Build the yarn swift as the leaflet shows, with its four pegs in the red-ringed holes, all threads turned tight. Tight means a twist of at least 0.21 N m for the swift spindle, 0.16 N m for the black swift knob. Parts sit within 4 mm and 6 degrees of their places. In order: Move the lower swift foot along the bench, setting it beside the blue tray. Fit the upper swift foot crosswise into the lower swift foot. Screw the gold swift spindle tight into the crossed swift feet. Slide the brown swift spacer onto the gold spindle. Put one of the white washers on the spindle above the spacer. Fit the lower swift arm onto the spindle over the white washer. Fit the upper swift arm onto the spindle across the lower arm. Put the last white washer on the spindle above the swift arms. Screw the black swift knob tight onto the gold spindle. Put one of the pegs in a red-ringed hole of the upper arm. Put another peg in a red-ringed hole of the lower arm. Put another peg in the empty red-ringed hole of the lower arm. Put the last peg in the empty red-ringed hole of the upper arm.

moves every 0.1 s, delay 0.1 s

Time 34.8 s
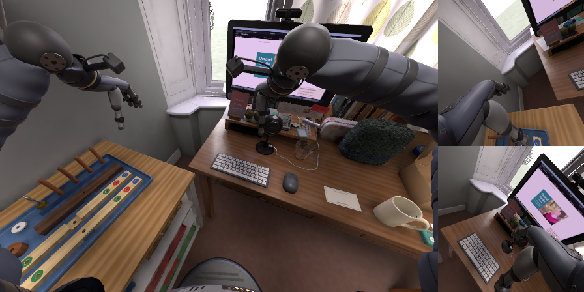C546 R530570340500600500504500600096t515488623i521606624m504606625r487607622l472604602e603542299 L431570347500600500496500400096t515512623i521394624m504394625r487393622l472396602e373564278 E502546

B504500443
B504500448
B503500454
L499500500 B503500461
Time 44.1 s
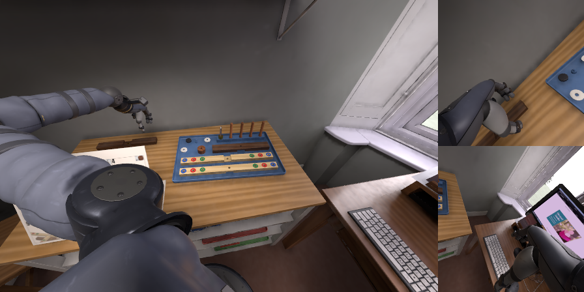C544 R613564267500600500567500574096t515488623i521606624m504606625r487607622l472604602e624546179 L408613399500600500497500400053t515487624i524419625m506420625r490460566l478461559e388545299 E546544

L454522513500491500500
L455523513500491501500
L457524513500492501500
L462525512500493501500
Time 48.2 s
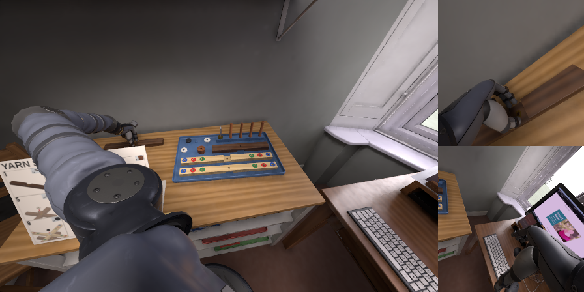C544 R612564268500600500567500574096t515488623i521606624m504606625r487607622l472604602e623546180 L376648409500600499518499402023t515478625i523440625m506440624r490460566l478461559e397558321 E546544

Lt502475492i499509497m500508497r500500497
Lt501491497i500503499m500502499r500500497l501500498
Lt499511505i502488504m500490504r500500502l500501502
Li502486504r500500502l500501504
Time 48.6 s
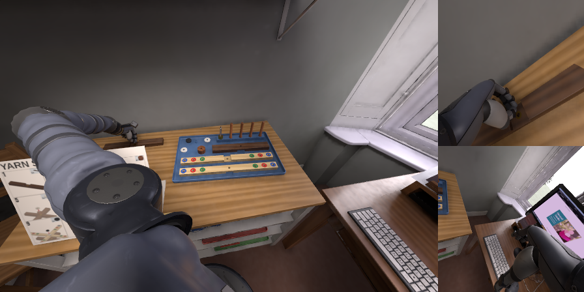C544 R613564267500600500567500574096t515488623i521606624m504606625r487607622l472604602e623546179 L376649409500600500518500402000t516457620i522448622m506448621r490460562l479461556e397558320 E546544

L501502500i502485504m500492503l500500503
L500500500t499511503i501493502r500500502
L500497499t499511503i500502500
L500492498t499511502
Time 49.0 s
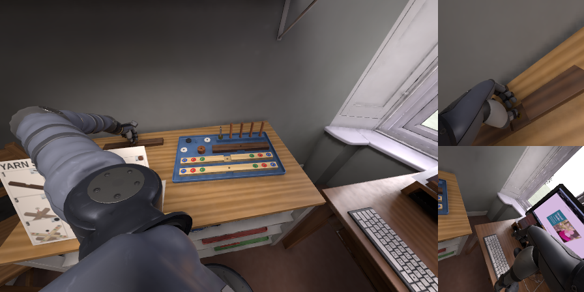C544 R613564267500600500567500574096t515488623i521606624m504606625r487607622l472604602e623546179 L376648409500600500517500402014t515465624i524434626m506439625r490460565l479461559e397558320 E546544

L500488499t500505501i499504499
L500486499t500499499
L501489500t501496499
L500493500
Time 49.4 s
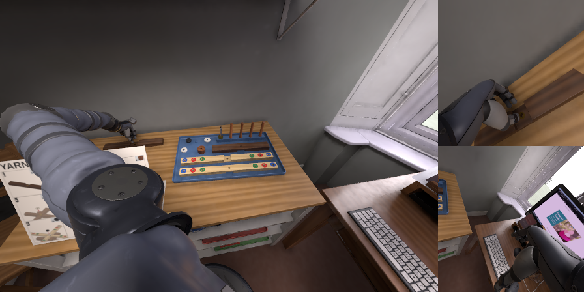C544 R613564267500600500567500574096t515488623i521606624m504606625r487607622l472604602e623546179 L376643408500600500517500402017t515471625i523438626m506439625r490460566l479461559e396555318 E546544

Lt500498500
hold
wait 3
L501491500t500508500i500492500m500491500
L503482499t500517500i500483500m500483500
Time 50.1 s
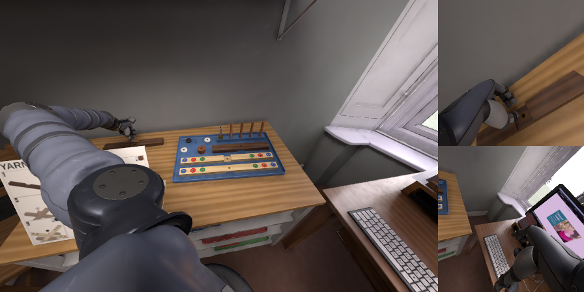C544 R613564267500600500567500574096t515488623i521606624m504606625r487607622l472604602e623546179 L376642408500600500517500401014t515468624i523438625m506439625r490460566l479461559e396554318 E546544

L510476497t500518500i500482500m500482500
L518475496
L523482496e504474498
L523493497
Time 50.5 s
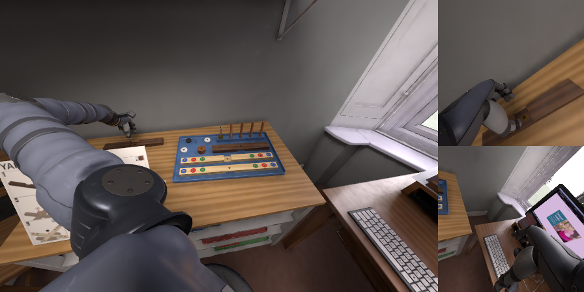C544 R613564267500600500567500574096t515488623i521606624m504606625r487607622l472604602e624546179 L381633407500600500517500402050t515485625i523420626m506420625r490460566l479461559e395546315 E546544

L515506498
L505512499
L500510500
hold
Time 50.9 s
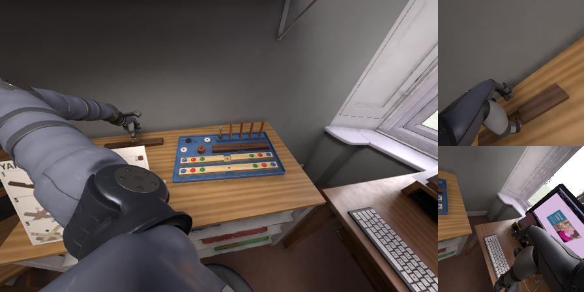C544 R613564267500600500567500574096t515488623i521606624m504606625r487607622l472604602e623546179 L387634406499600500517500402053t515487624i523419625m506419625r490460566l479461559e397542316 E546544

hold
hold
hold
hold
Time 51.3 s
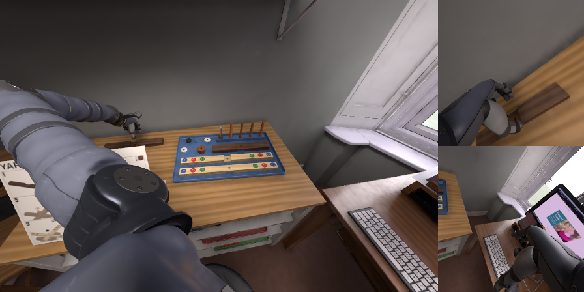C544 R613564267500600500567500574096t515488623i521606624m504606625r487607622l472604602e623546179 L387634406500600500517500402053t515487624i523419625m506419625r490460566l479461559e397542317 E546544

L500511499
L500521499
L501528500
L500529500
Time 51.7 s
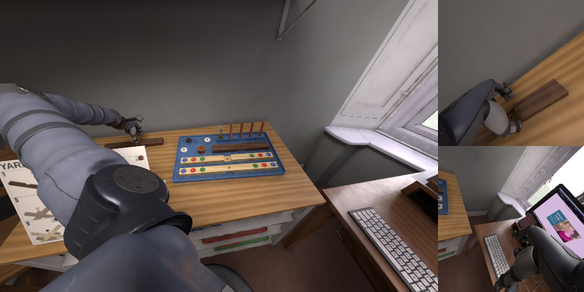C544 R613564267500600500567500574096t515488623i521606624m504606625r487607622l472604602e623546179 L387640406500600500517500401053t515487624i523419625m506419625r490460566l479461559e398544318 E546544

L500523500
L500515500
L500507500
L500502500
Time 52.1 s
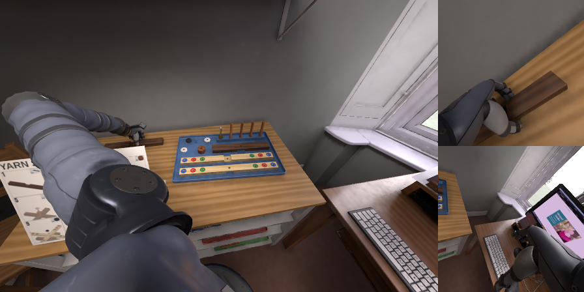C544 R613564267500600500567500574096t515488623i521606624m504606625r487607622l472604602e624546179 L387649406500600500517500401053t515487624i523419625m506419625r490460566l479461559e399550321 E546544

hold
hold
Lt500494500i500504500m500504500
Lt500486500i500512500m500512500
Li500512500m500512500
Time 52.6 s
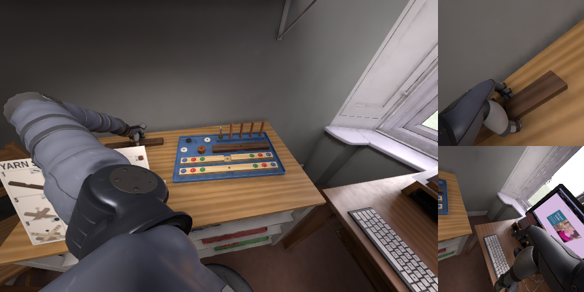C544 R613564267500600500567500574096t515488623i521606624m504606625r487607622l472604602e624546179 L387650406500600500517500401048t515484625i523421626m506421625r490460566l479461559e399550322 E546544

Lt500492500i500513500m500512500
Lt501487497i500505498m500504498r500499499l500500499
Lt503473492i499510497m499509496r500500497l500500498
Lt504461486i498514495m499513494l501500497
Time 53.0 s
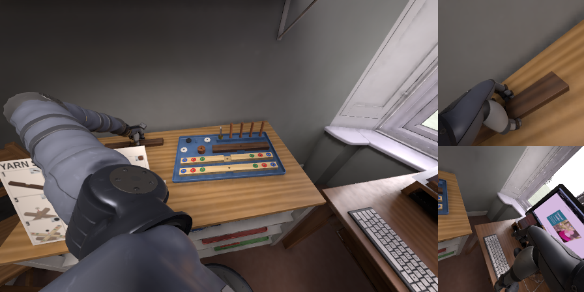C544 R613564267500600500567500574096t515488623i521606624m504606625r487607622l472604602e623546179 L387649406500600500517500401040t515482625i524427626m507427626r490460565l479461559e399550322 E546544

Lt504464487i498517495m499515494r500500497
L500499500t504464488i498520495m500519494r500500497l501499498
L500497500t503465488r500500497l500500498
L500495500r500500497l500500498
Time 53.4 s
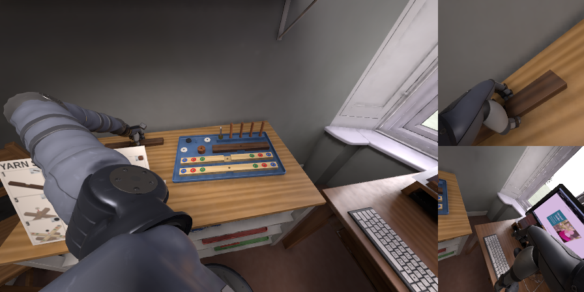C544 R613564267500600500567500574096t515488623i521606624m504606625r487607622l472604602e624546179 L387650406500600500517500401038t515479624i524426625m507426625r491460561l479460556e399550322 E546544

L500491500
L500488500t503464487r500499497l500499498
L500487499
L500486499
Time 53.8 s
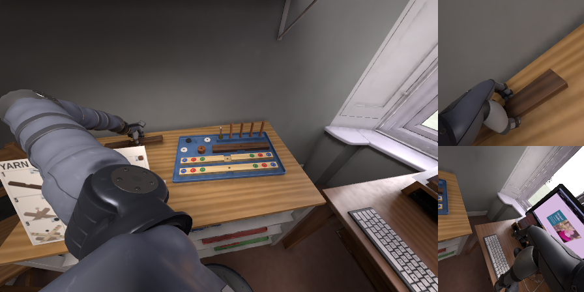C544 R613564267500600500567500574096t515488623i521606624m504606625r487607622l472604602e624546179 L387646406500600500517500402038t515479624i524426625m507426626r491460558l479460553e399549321 E546544

L500488500t504464487m498519493r499499499l500499498
L500492500
hold
Lr500499499
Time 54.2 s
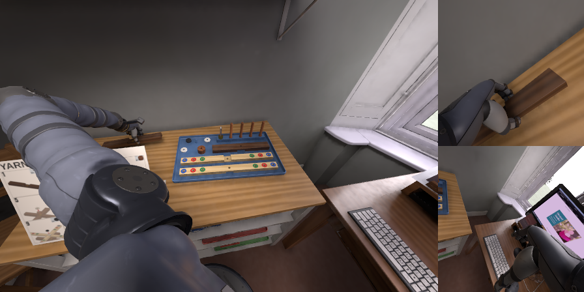C544 R613564267500600500567500574096t515488623i521606624m504606625r487607622l472604602e624546179 L387642406500600500517500402038t515479624i524426625m506426626r490459557l478459551e398546319 E546544

hold
hold
hold
L501496499
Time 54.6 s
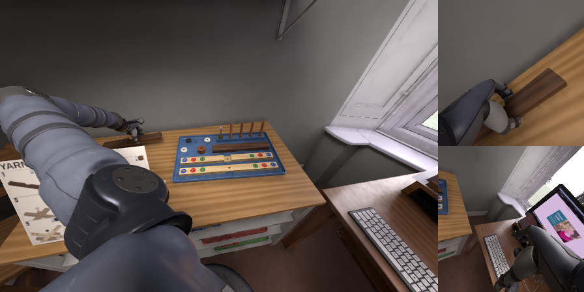C544 R613564267500600500567500574096t515488623i521606624m504606625r487607622l472604602e624546179 L387642406500600500517500401038t515479624i524426625m506426626r490458556l478459551e398546319 E546544

L504493498
L510490495
L516489492
L522490490500501501500
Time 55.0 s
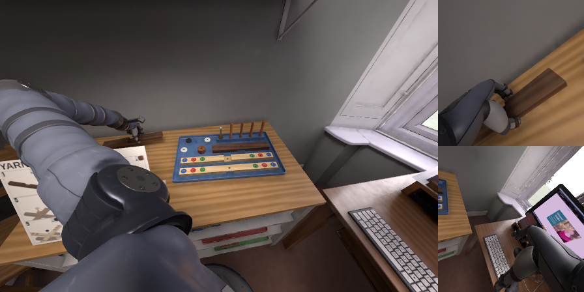C544 R613564267500600500567500574096t515488623i521606624m504606625r487607622l472604602e624546179 L390639405500600500517500402038t515479624i524426625m506426626r490458556l478459551e399543318 E546544

L526490489500502501500e514472505
L530492487500502500500e506481498
L531492487
L531492486500501500500
